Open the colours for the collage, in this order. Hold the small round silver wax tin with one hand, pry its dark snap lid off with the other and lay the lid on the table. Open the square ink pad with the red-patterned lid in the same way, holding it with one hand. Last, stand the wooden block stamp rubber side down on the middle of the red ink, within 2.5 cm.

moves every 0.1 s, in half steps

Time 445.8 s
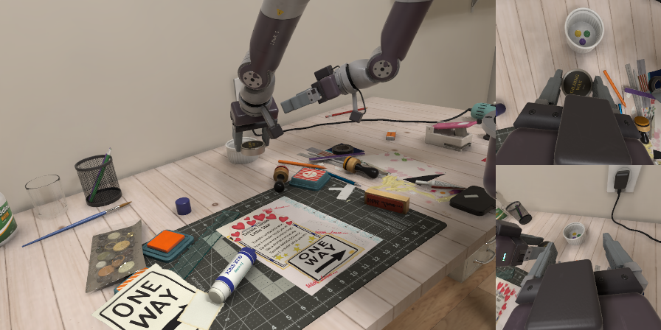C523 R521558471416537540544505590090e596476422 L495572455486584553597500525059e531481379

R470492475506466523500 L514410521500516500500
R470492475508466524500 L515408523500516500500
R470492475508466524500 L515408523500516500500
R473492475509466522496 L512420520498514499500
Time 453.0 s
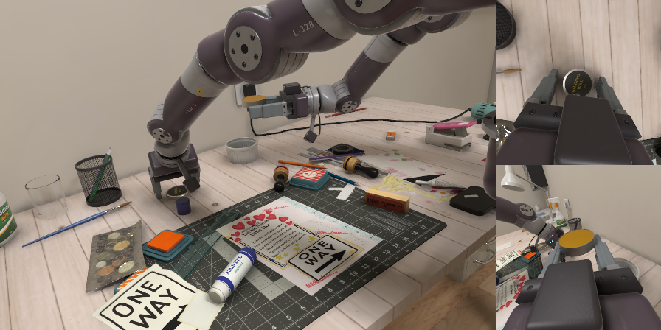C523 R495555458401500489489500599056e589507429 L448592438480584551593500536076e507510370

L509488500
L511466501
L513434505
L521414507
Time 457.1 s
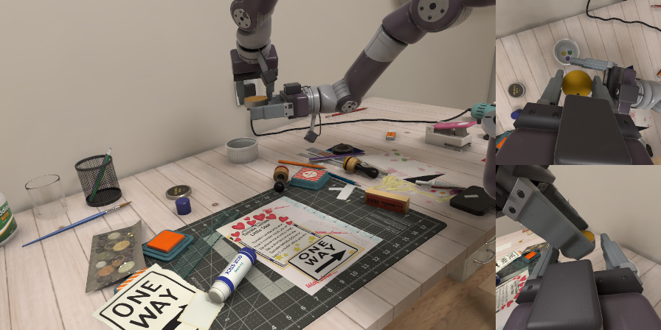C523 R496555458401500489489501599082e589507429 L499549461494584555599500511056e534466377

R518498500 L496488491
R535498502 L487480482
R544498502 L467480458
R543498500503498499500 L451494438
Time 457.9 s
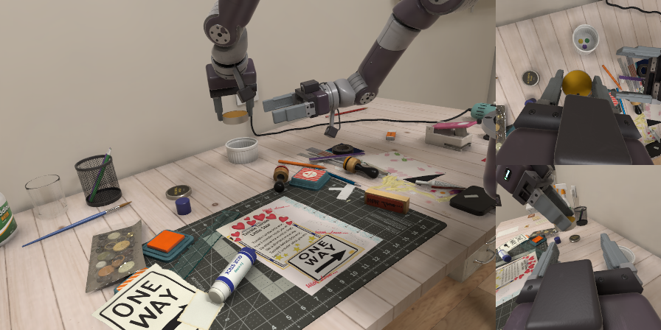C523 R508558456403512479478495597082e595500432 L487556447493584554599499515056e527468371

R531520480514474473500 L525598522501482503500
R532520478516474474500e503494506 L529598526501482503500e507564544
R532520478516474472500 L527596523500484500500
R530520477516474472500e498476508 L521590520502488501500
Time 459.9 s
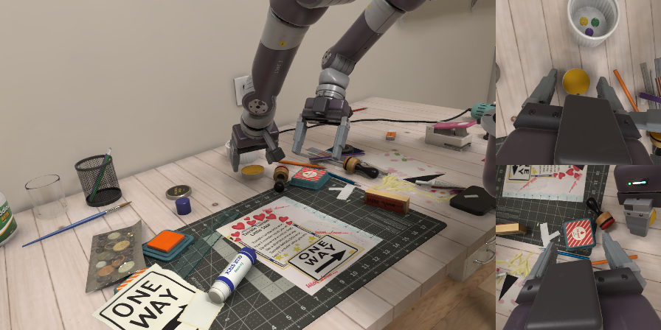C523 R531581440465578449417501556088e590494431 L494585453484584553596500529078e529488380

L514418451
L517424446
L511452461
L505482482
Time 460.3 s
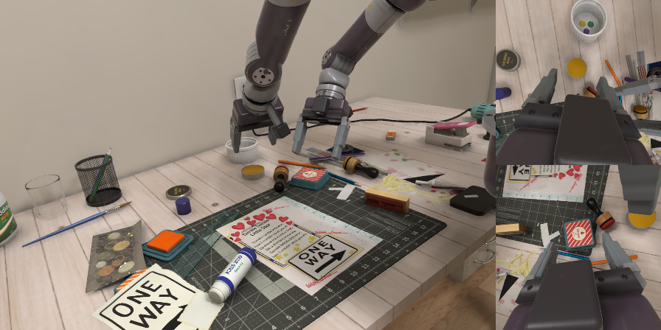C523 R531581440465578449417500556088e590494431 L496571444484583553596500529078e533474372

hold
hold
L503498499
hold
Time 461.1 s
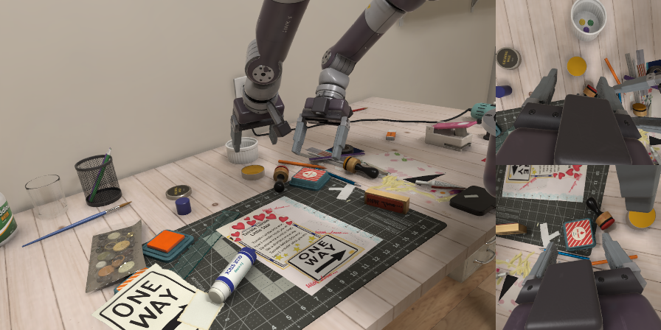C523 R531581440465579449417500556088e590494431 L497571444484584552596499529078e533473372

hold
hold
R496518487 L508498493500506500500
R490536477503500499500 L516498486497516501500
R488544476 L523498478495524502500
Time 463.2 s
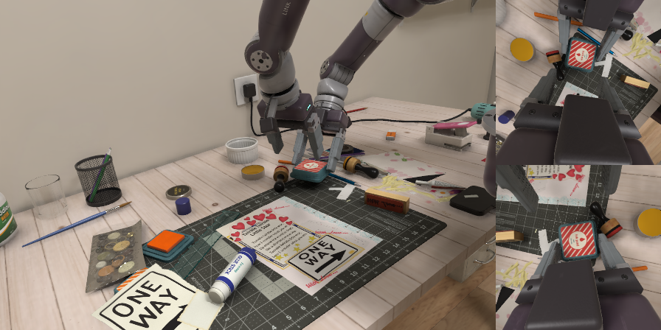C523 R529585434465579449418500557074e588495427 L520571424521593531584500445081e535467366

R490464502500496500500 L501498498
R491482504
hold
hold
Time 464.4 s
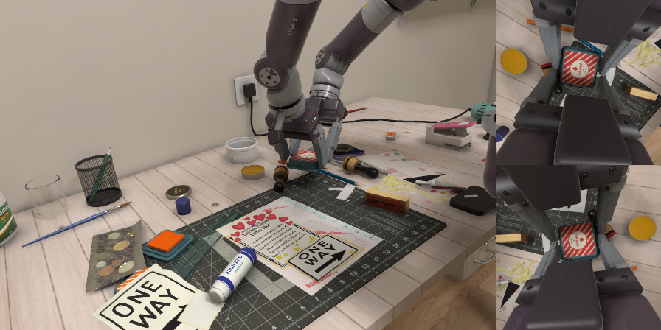C523 R527580435466579449417501555074e588494427 L523578430521593531582500443081e535474372

R501496498
hold
L501500498500500500460
L501500498500500500460
L501500498500500500460
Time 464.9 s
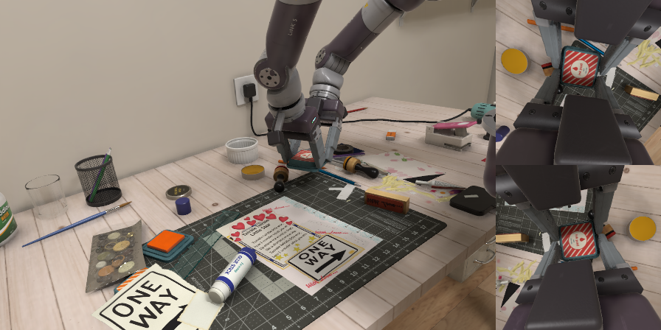C523 R527580435466579449417501555074e588494427 L523578430521593531583500444066e535474372

L504500497500500500490
L504498497500500500490
L504492497500502500490
L504484497
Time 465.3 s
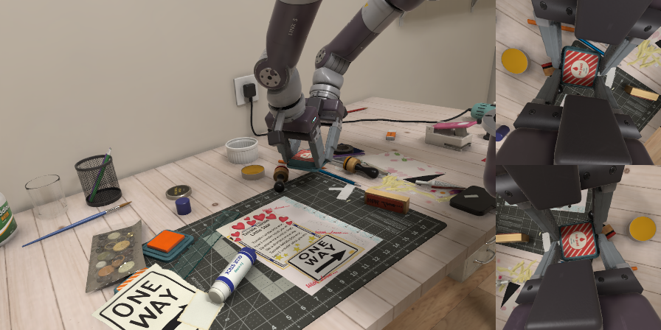C523 R527580435466579449417500555074e588494427 L523578430521593531583501444066e535474371

L504468497
L503456499
L502468501498500499500
L501486498
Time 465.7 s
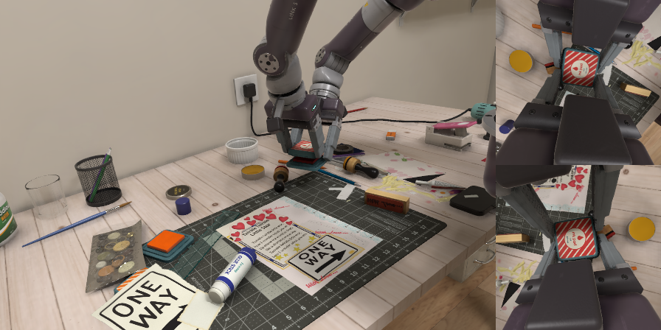C523 R527580435466579448417501555074e588494427 L523572430520593531582501443066e537469370

hold
hold
R505500494506502497500 L490492481
R510506489513502493500 L476488463
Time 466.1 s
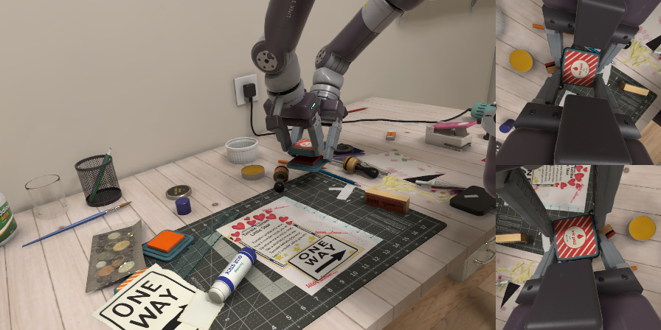C523 R527580435467580450417500556074e588493426 L522571429521593531582500443066e536469369

R514524487514502491500 L457488457500492500500
R512540490510502494500 L443494466499480502500
R507550495 L439506484499470502500
R503548499503500499500 L442514499500464500500
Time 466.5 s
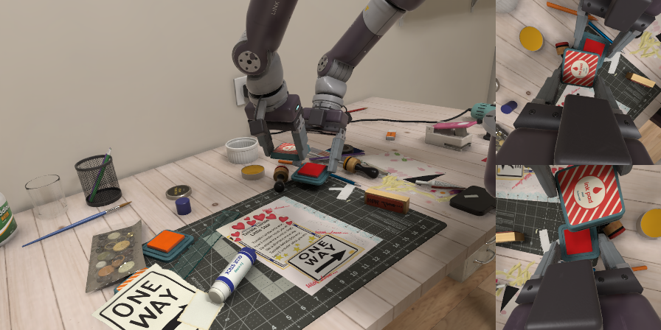C523 R529588433470585456418500557074e587494424 L512570422517593533589500454066e532467365

R502534501 L444516507500460500500
R501516498 L445516510501460503500
L444516509501460503500
R504502497501500498512 L443516511501460503500
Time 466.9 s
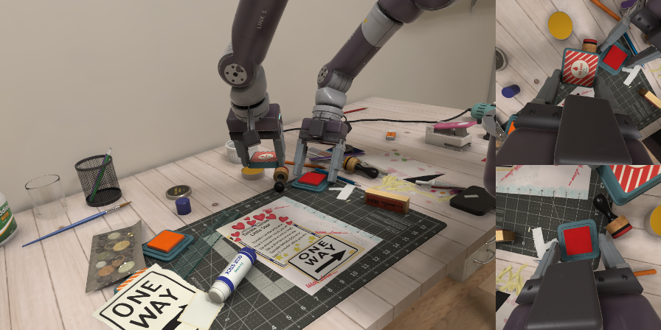C523 R529592433469585456418500557074e586498424 L500574424508593537598500480066e527471366

L443516511500460500500
L443518511500460500500
L444518509501460503500
L446520508501462503500
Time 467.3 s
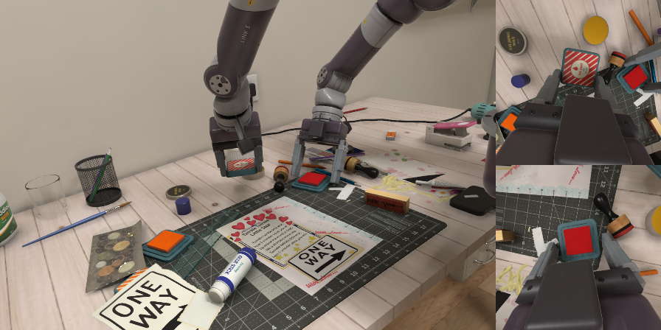C523 R529593433470585456418500557086e586498424 L487579426497593537600499509066e523476368

L456526507501468503500
R503496499 L465536507500474500500
R504482502 L478552502
R507464504 L491560500501494503500
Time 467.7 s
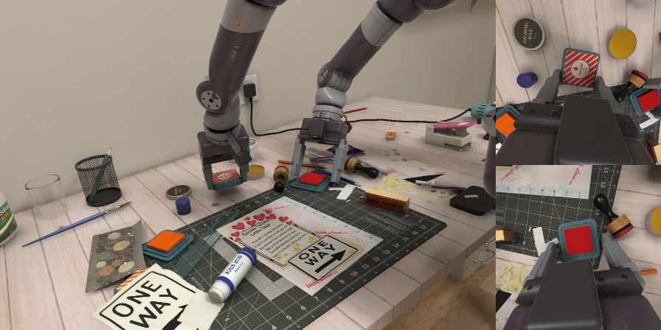C523 R529592433470585457418500557086e586497424 L479587427491593536596499527066e519484371

R521444499499500502500 L501544498501498503500
R536436487496502503503 L504520500
R555450459493504505500
R571474433489504508500 L505502498500500500514
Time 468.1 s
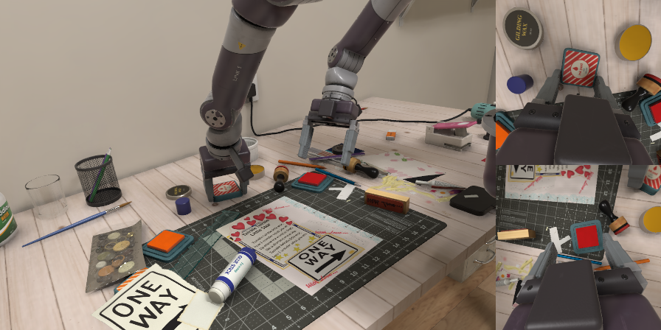C523 R536581430467583456419499558089e591483423 L479592427489592537596500528066e518489371

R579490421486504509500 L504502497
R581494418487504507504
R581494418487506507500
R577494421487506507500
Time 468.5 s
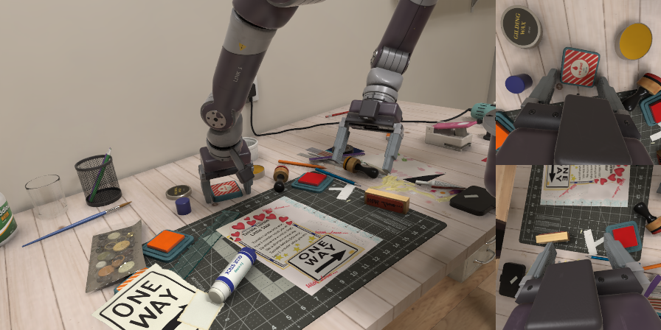C523 R552579414460577451421499562093e599473419 L479593427489592536596500528080e518489371

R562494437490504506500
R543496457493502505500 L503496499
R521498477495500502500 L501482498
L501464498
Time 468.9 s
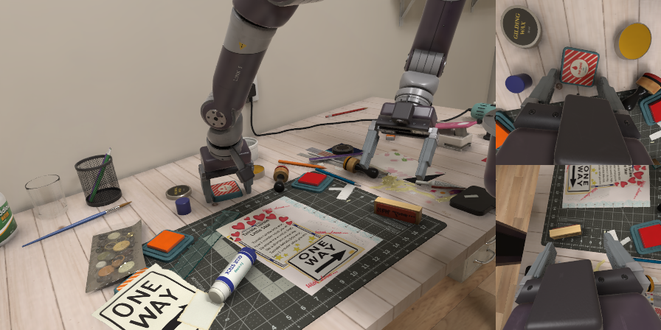C523 R561578405456573448423499564093e603471417 L479592427489593536596500528080e518488371

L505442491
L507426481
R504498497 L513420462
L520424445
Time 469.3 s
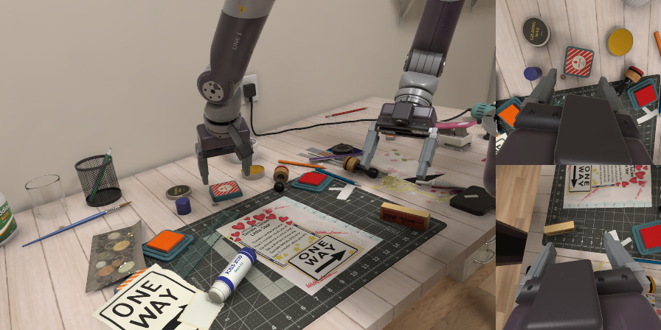C523 R561578404457573447423500563093e603471418 L480578423489592537596501528080e521475367

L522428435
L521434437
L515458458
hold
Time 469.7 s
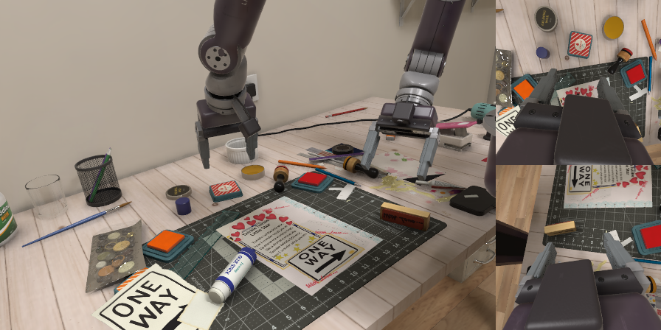C523 R561578404457573447423500563093e603471418 L484565412489592537596501528080e526462358

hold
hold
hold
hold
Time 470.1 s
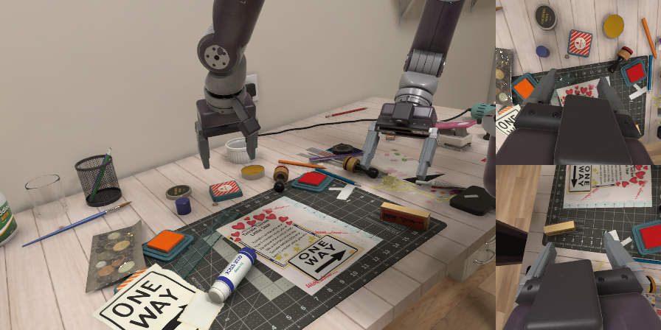C523 R561578404457573447423500563093e603471418 L484566412489593536596500528080e526462358

R505502455
R506510415500498500500e491500452 Le499500502
R504522410
R500536430
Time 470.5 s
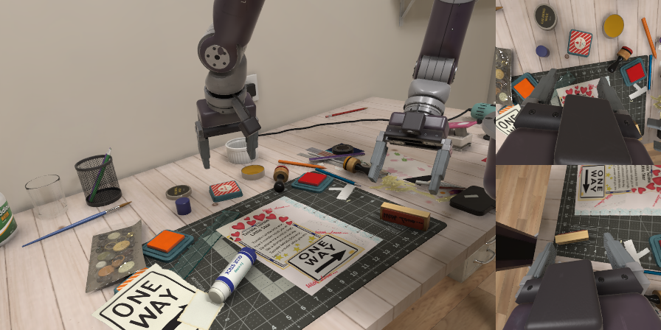C523 R562581392458573447422500563093e601472410 L484566412489593536596500528080e526462358

R494548454
R491552475
R495536488
R500518496
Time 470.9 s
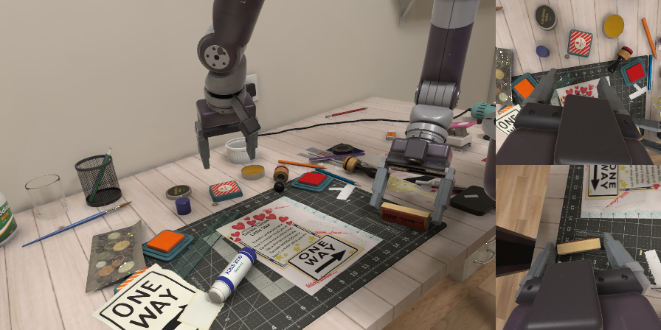C523 R560590385458573447422500562093e597480408 L484566412489593536596500528080e526462358

hold
R503500499502500501460
R500498500502500501460
R500498500500500500460
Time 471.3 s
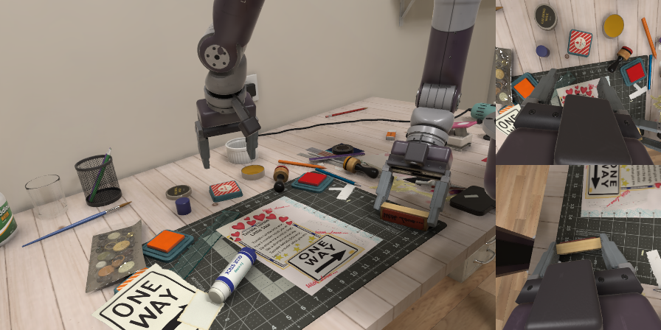C523 R560591385457573447422500562078e597481408 L484566412489593536596500528080e526462358

R502498501500500500490
R503496499500500500490
R503482499500500500490
R500466500501498503500
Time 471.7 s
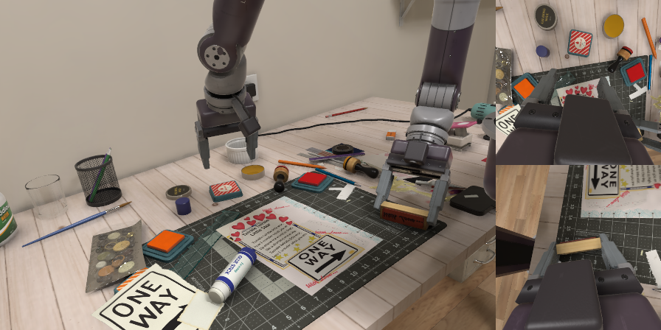C523 R560590385458574447422500562078e597479407 L484566412489593536596500528080e526462358

R495452509509490509500
R487448520520480517500
R476454537536466530500
R467466551548454543500
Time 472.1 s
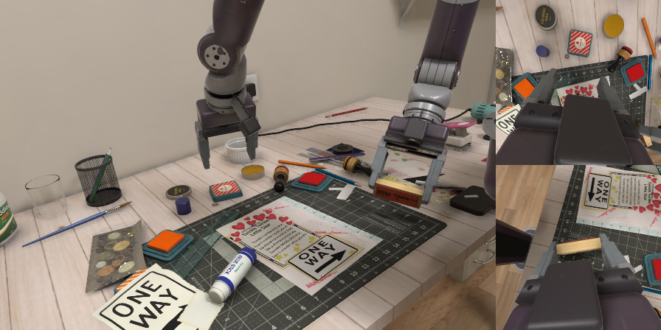C523 R557580389455575452415481550078e601471405 L484566412489593536596500528080e526462358

R463474555556448549500
R462476557558446548500
R462476557558448548500
R460478556557448547500
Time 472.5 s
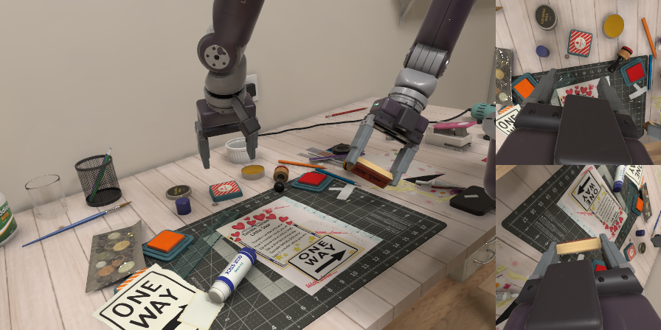C523 R549575401445575463419441500078e606470404 L484566412489593536596500528080e526462358

R463486555559448542500
R464492556564448538500
R463500558569448531500
R463506558572450526500
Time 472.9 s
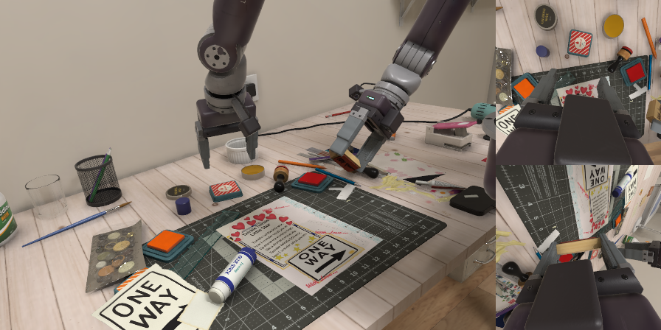C523 R541574413437573473449435444078e607474404 L484566412489593536596500528080e526462358

R464510556574450522500e494528499 Le499498502
R464512556574452522500
R463514558576452523500e488532510
R465512554572454522500
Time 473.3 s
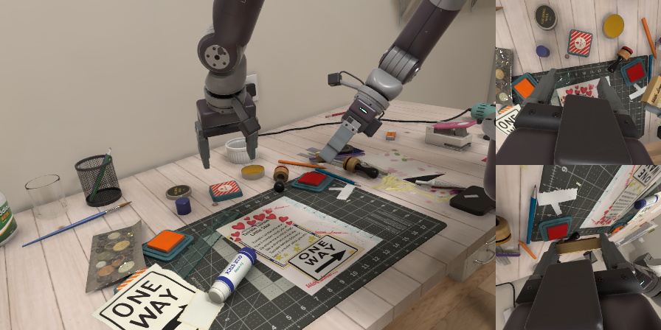C523 R532577425432572488486471405078e606481405 L484566412489593536596500528080e526462358

R473508543556464518500e493530510
R484506528538476513500e496524507 Le500500500
R493502514521488507500
hold
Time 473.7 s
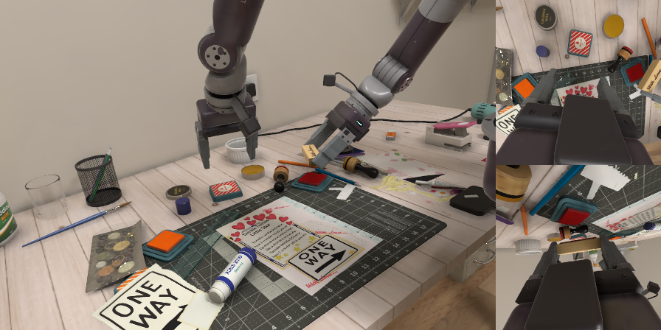C523 R528578432427568495507500400078e605485407 L484566412489593536596500528080e526462358

hold
hold
R501506498
R502516501
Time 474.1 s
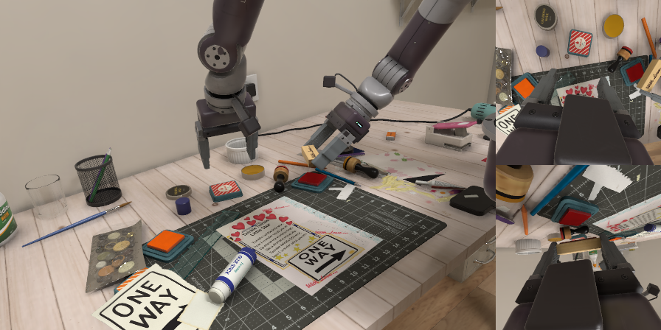C523 R528579432427568495507501400078e605486407 L484566412489593536596500528080e526462358

R501526503497500501500
R503532504
R503536504
R504534502
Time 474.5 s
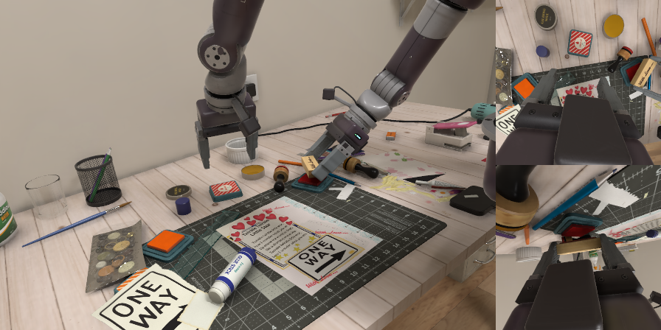C523 R528587433427568494507499400078e603492408 L484566412489593536596500528080e526462358

R502524501
R502512501
R503504499
R503500499500500500514
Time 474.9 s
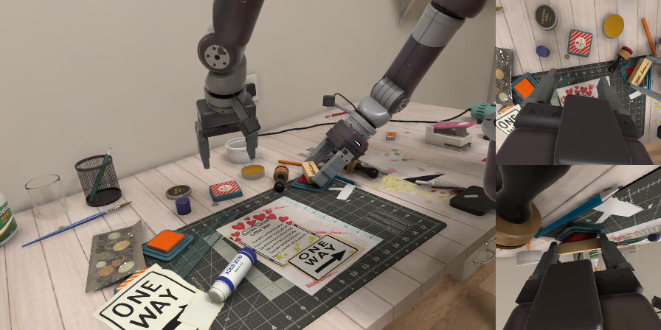C523 R528589433427568495507500400078e603495409 L484566412489593536596500528080e526462358

hold
hold
hold
R503494499
R507484499
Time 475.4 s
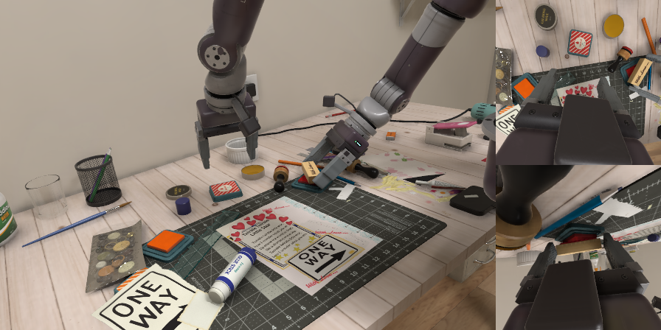C523 R528589433427568494507499400092e603495409 L484566412489593536596500528080e526462358

R513472500
R524458501
R533446501e520446501 Le499504502
R542436501
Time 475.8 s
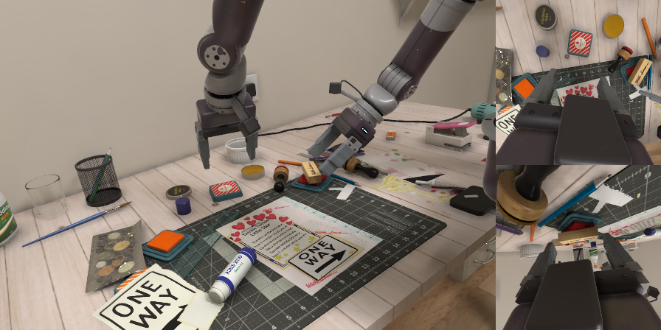C523 R532581433427568495507500400092e606487408 L484566412489593536596500528080e526462358

R550432503
R555432502
R553434503
R534458500
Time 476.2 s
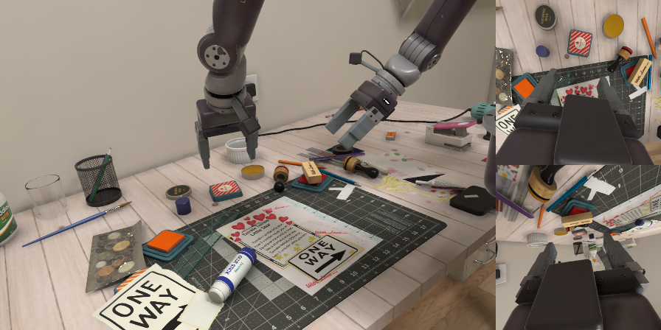C523 R543568434427568495507500400092e615473406 L484566412489593536596500528080e526462358

hold
L501498498
hold
hold
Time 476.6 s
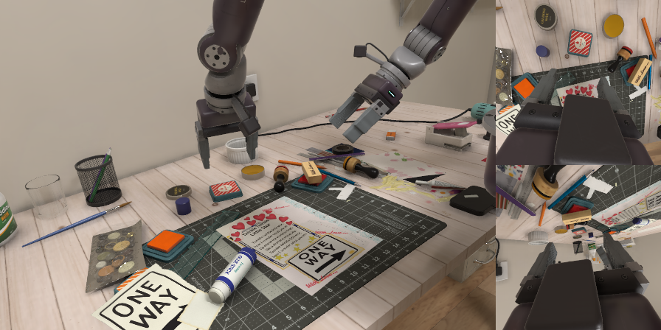C523 R544566434427568494507499400092e616472406 L484566412489593536596500528080e526462358

hold
hold
hold
hold
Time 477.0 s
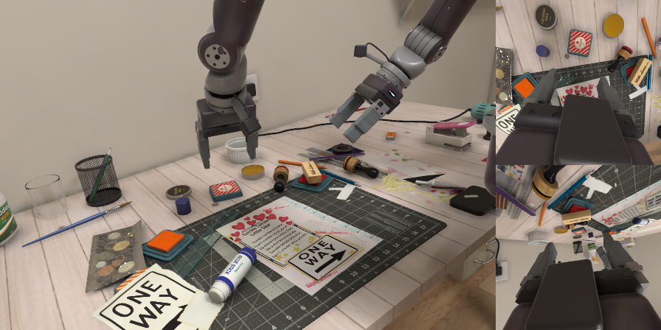C523 R544566434427568494507499400092e616472406 L484566412489593536596500528080e526462358

hold
hold
hold
hold
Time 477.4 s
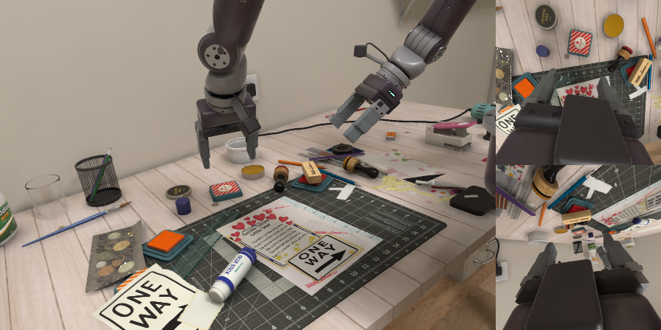C523 R544566434427568494507499400092e616472406 L484566412489593536596500528080e526462358

hold
hold
hold
hold
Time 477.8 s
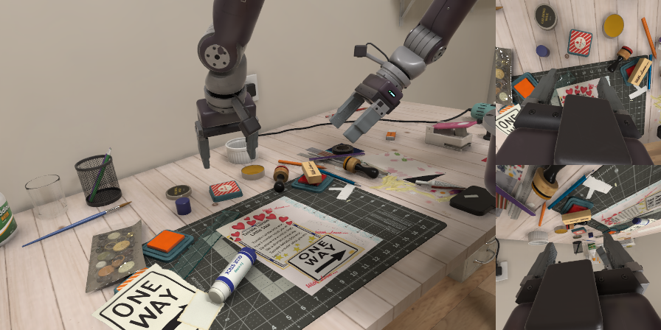C523 R544566434427568494507499400092e616472406 L484566412489593536596500528080e526462358

done
